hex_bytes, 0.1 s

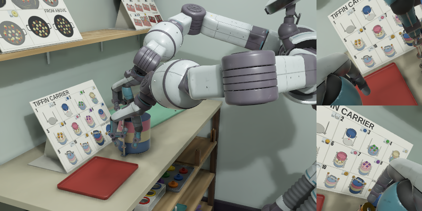R -137 437 1336, 0 100 0, -73 0 68, 19, tips 21 30 153, 22 85 155, 9 54 91. L -114 499 1165, -1 100 -1, 97 0 -24, 28, tips 21 -25 153, 22 -91 155, 9 -54 93. Base. Camera 635, 0 29 96, 100 -1 0

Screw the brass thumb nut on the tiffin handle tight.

8078058058017ED5E0D6B800800800800800800800800800800800800800800800C46800800800800800800800800800800800800
